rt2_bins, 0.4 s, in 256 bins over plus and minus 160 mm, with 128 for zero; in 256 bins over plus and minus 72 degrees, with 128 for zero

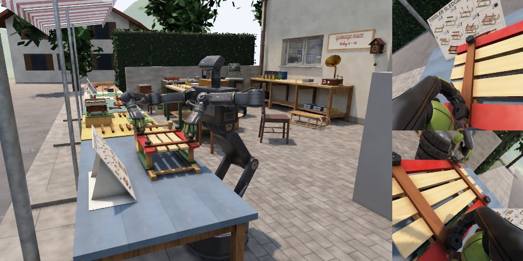R 583 -54 179, 1 0 -100, -9 100 0, 28, tips 15 24 124, 24 67 126, 6 67 125, -10 40 66, -22 39 60. L 418 250 182, 0 -1 -100, -96 -28 1, 29, tips 15 -25 124, 24 -68 125, 6 -69 126, -10 -41 66, -21 -39 59. Base. Camera 1257 1432 592, -58 -78 -25, -80 60 0

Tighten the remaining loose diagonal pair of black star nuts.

0 128 128 128 128 128 115 229 130 152 119 126 117 123 127 118 123 128 128 126 129 129 126 128 128 129 128 128 118 222 128 123 127 127 131 127 128 130 128 128 128 128 128 128 128 128 128 128
